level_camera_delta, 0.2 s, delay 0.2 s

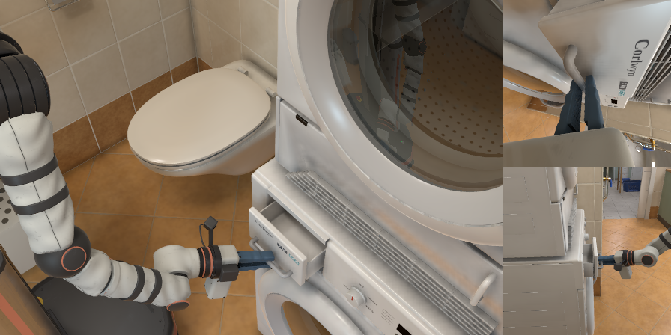R 10 1030 598, 92 31 24, 26 -94 22, 11. Camera 1776, -2 77 64, 100 2 0

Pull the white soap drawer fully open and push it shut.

R492499493500500500489
